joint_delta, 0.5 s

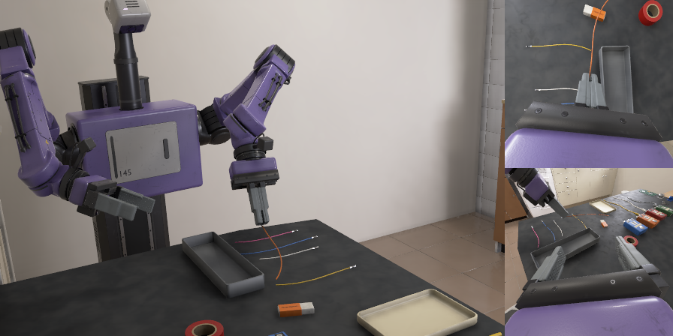R joints 163 9 -5 122 114 -56 42, 553 -150 158, 62 71 -33, 78 -58 22, 94. L joints 134 22 46 93 95 51 32, 626 82 104, 52 -15 -84, -27 -96 0, 3. Torso joints 602. Camera 1538 -418 503, -85 45 -27, 48 87 -6

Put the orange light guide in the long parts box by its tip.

R500499501500501501499500 L623385529664468574866497
